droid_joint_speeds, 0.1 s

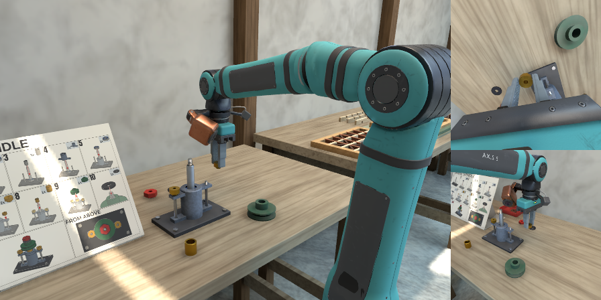R joints 0 -11 112 0 79 -88, 536 -2 127, 0 0 -100, -100 4 0, 27. Base. Camera -325 541 489, 80 -52 -31, -55 -84 0

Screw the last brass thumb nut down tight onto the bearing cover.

[-0.31, -0.13, 0.09, -0.01, 0.05, -1.04, 1.00, 0.000, 0.000, 0.00]
